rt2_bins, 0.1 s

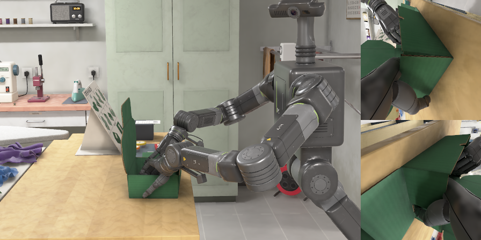R 502 -142 22, 72 -10 -68, -6 98 -21, 0, tips 14 42 123, 22 57 125, 3 53 124, -12 49 121, -27 53 109. L 512 88 23, 64 -10 -77, 5 99 -8, 30, tips 15 -24 124, 21 -69 125, 4 -70 125, -12 -70 122, -27 -72 110. Base. Camera 436 1831 581, -2 -98 -19, -100 2 -1

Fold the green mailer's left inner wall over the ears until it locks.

0 128 128 128 128 128 128 255 128 128 128 128 128 128 128 128 128 128 128 128 128 128 128 128 128 131 128 128 128 156 128 128 128 128 127 128 128 128 128 128 128 128 128 128 128 128 128 128
